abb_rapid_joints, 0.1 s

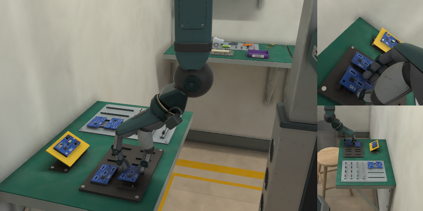R joints 86 55 127 -40 12, 113 -442 38, 13 -2 -99, -10 -100 1, 23, tips 15 29 124, 21 65 125, 4 69 126. Torso joints 755. Base. Camera 624 -246 427, -88 -24 -41, -26 97 0
MoveAbsJ [85.9,55.2,127.0,-40.2,12.0], vmax, fine, tool0;
g_MoveTo 22.7;
Set_thumb [14.9,29.4,123.7];
Set_index [21.4,65.0,125.1];
Set_middle [4.4,69.2,125.7];
Set_torso [755.2];
Set_base [0.0,0.0,0.0];

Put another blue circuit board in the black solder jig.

MoveAbsJ [85.9,55.6,126.7,-40.5,12.1], vmax, fine, tool0;
g_MoveTo 7.7;
Set_thumb [15.1,32.5,123.0];
Set_index [21.3,63.1,124.7];
Set_middle [4.4,67.0,125.0];
Set_base [-0.1,0.0,0.0];
